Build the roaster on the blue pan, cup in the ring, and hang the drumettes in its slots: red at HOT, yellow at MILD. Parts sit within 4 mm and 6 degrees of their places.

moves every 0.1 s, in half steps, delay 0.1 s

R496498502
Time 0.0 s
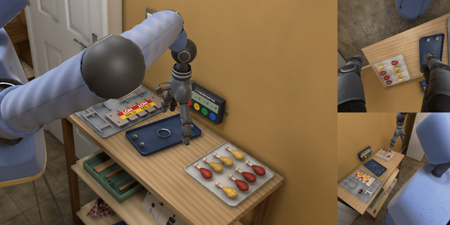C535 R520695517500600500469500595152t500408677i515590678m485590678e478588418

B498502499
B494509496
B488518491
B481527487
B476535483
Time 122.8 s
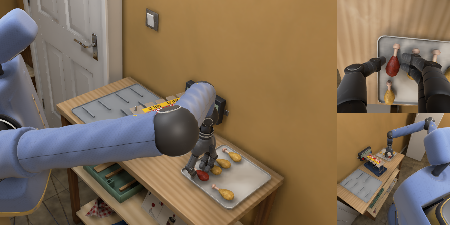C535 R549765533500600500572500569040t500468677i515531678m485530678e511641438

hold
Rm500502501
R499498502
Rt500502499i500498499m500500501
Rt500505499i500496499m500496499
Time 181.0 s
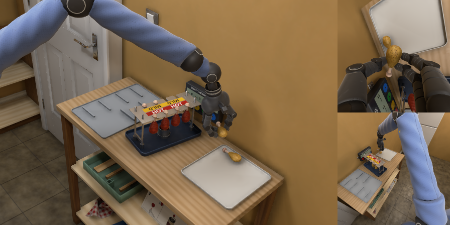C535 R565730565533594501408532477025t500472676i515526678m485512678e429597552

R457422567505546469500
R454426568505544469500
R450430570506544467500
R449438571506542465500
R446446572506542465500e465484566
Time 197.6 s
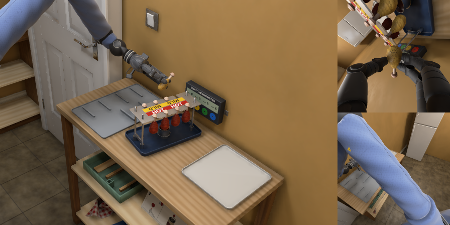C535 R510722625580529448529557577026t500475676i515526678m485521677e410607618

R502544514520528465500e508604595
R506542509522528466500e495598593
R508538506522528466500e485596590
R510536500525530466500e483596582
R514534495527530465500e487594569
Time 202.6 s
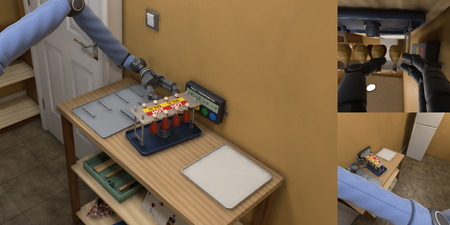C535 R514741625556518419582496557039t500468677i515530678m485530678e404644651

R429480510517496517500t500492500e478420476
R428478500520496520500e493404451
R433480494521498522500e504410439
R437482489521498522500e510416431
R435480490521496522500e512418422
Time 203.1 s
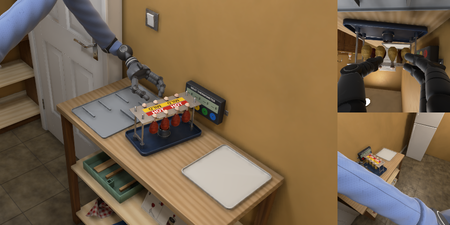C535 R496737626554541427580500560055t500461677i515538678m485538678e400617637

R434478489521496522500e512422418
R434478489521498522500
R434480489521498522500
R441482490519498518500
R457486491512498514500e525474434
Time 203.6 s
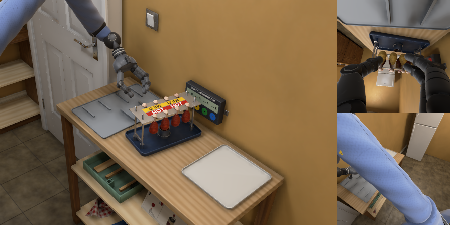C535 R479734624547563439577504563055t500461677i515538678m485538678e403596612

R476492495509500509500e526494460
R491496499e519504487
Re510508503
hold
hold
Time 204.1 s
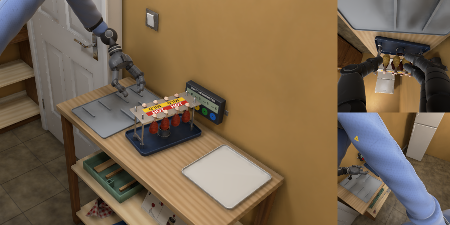C535 R476733624545567441577504563055t500461677i515538678m485538678e406594606

R498496496
hold
hold
hold
R498498499
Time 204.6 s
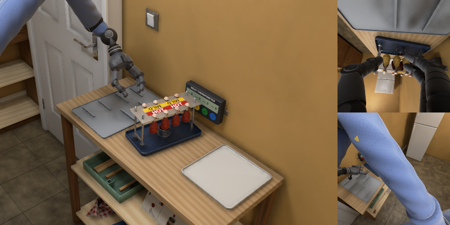C535 R476733624545567441577504563055t500461677i515538678m485538678e406594606

hold
hold
hold
hold
hold
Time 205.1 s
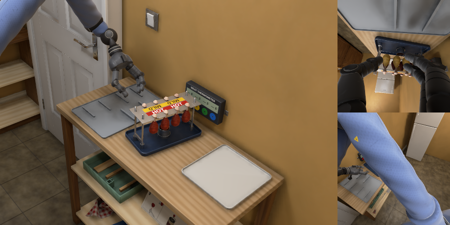C535 R476733624545567441577504563055t500461677i515538678m485538678e406594606

done
